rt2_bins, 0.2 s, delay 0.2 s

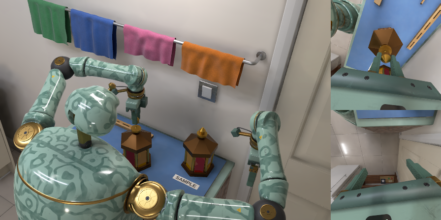R 410 -434 274, 0 -1 -100, 98 20 0, 110. L 443 78 254, 0 0 -100, 96 29 0, 26. Base. Camera -446 -561 1119, 70 39 -60, 52 -86 4

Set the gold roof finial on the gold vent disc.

0 128 128 128 128 128 128 0 128 128 126 128 128 128 208 128 128 128
